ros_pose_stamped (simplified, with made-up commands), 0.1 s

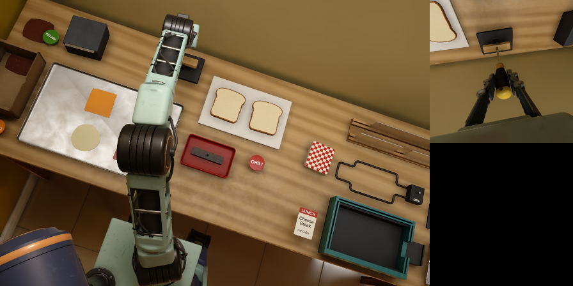R 674 145 227, 45 6 -89, -15 99 -1, 32. Base. Camera 68 -12 1327, 27 -3 -96, 29 -95 11
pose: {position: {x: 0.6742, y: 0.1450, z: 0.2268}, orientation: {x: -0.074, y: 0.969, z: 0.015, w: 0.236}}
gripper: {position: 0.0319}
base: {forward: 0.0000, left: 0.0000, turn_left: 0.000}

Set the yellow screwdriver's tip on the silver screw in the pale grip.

pose: {position: {x: 0.6735, y: 0.1455, z: 0.2213}, orientation: {x: -0.001, y: 0.973, z: 0.000, w: 0.233}}
gripper: {position: 0.0000}
base: {forward: 0.0000, left: 0.0002, turn_left: 0.000}
